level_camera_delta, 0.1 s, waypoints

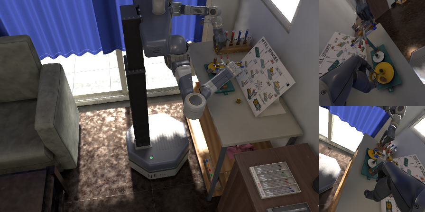R 333 1090 1116, 0 100 1, 10 -1 99, 31, tips 15 15 124, 15 78 125, 6 44 74, -10 40 66, -21 39 60. L 361 1114 1472, 0 100 1, -33 -1 94, 13, tips 15 -28 124, 16 -68 125, 7 -44 64, -10 -41 57, -21 -40 52. Base. Camera 2069, -1 75 66, 100 2 0

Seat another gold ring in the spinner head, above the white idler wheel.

R500499501500501500499t500501500i500501500m500500500r500500499l500500500 L508471460498501500487t502482495i503518495m500499499r500500500l500499499 B500500500
